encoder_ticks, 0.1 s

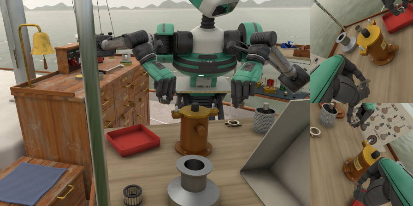R joints 100 66 -81 103 104 -65 -17, 520 -208 1017, 0 0 -100, 59 81 0, 5, tips 15 32 124, 16 60 125, 6 45 63, -10 43 56, -22 41 51. L joints 69 24 -42 100 55 -89 12, 549 30 1014, 1 0 -100, -76 65 -1, 6, tips 16 -31 124, 16 -59 125, 7 -44 66, -10 -42 59, -21 -40 53. Torso joints 226. Base. Camera 1340 -216 1309, -94 -3 -35, -3 100 -1
3184,2797,1131,3223,3228,1309,1851,5,15,32,124,16,60,125,6,45,63,-10,43,56,-22,41,51,2834,2325,1568,3186,2678,1036,2187,6,16,-31,124,16,-59,125,7,-44,66,-10,-42,59,-21,-40,53,226,0,0,2048

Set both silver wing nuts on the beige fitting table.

3130,2855,1109,3300,3172,1383,1892,0,16,42,122,18,49,122,6,44,63,-10,43,56,-22,41,51,2754,2376,1568,3231,2666,1089,2164,0,16,-36,123,16,-55,124,7,-44,65,-10,-43,58,-21,-41,52,227,0,0,2048
